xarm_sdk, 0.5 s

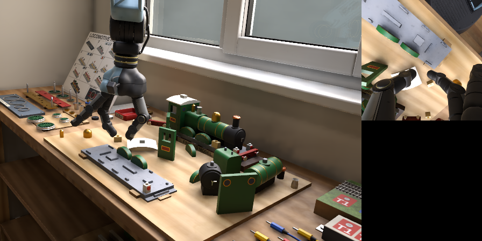R 566 113 71, -4 2 -100, -74 67 4, 25, tips 0 -25 176, 30 122 160, 0 23 178, -30 125 157. Camera 260 -745 397, 47 83 -30, 88 -47 7
arm.set_servo_cartesian([566.0, 113.5, 71.2, 177.5, -0.5, -132.3])
arm.set_gripper_position(142)
arm.move_thumb(0.0, -25.4, 175.9)
arm.move_index(30.3, 121.6, 159.8)
arm.move_middle(0.0, 23.3, 178.2)
arm.move_ring(-30.3, 124.7, 156.8)

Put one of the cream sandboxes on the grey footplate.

arm.set_servo_cartesian([576.7, 167.2, 71.8, 177.7, -0.1, -180.6])
arm.move_thumb(0.0, -25.6, 175.9)
arm.move_index(30.3, 125.2, 156.3)
arm.move_middle(0.0, 23.0, 178.1)
arm.move_ring(-30.3, 124.3, 157.2)
